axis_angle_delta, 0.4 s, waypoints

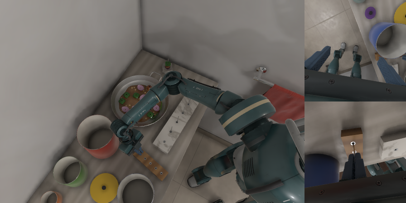R 418 -335 76, -23 38 -90, -86 -51 0, 3. L 480 -11 302, 0 0 -100, 0 -100 0, 110. Base. Camera 474 -89 1083, -20 -41 -89, -91 42 1

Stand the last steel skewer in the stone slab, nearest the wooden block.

right position: 0.1 0.0 2.0; rotation: 0.02 0.70 -0.72 0.1; gripper: 0.4
base: 0.0 0.0 0.0
